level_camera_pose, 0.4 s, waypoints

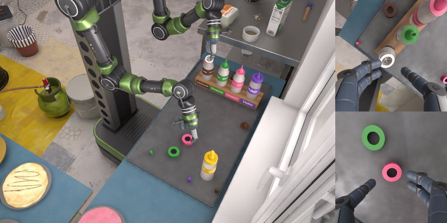R 87 1065 691, 0 100 0, -41 0 91, 61, tips 0 -39 145, 12 39 147, -12 38 147. L 203 914 1056, 0 100 0, 10 0 -100, 38, tips 0 28 145, 12 -27 147, -12 -27 147. Base. Camera 1137, -1 79 61, 100 1 0
R522766423500600500459500591061t500500500i500500500m500500500 L551728514500600500510500400038t500500500i500500500m500500500 B500500500

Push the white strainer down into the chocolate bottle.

L551730515501600500500500400026t500494499i500506500m500506500
